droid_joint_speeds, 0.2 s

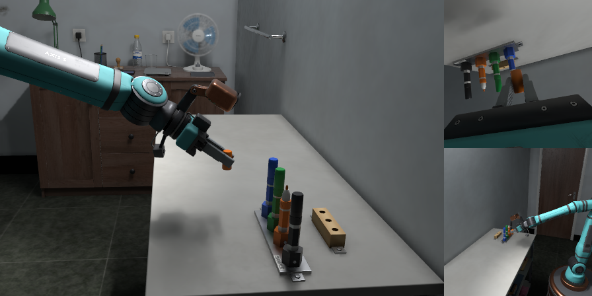R joints -6 -11 124 -55 23 66, 688 -9 136, 79 -24 -56, 30 95 1, 21. Camera 379 -904 478, 30 90 -32, 95 -30 3

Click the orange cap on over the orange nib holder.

[0.36, 0.17, -0.30, 0.16, 0.17, -0.13, 1.00]
